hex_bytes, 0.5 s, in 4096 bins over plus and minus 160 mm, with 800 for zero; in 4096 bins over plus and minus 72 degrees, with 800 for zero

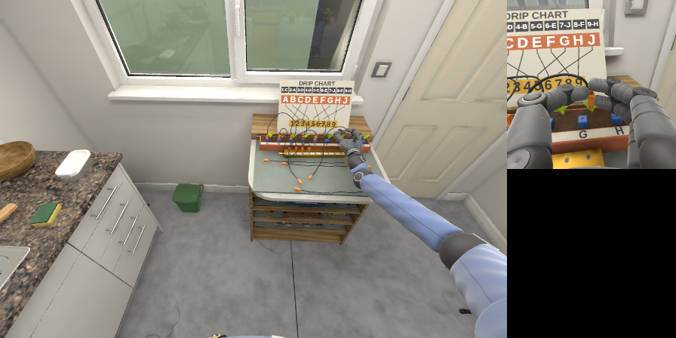R 503 731 967, 11 5 99, 99 10 -11, 1, tips 0 -15 159, 15 4 159, -15 14 160. Base. Camera 1712, 0 73 68, 100 0 0

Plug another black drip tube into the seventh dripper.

77D758800800800800FFF800800800800800800800800800800800800
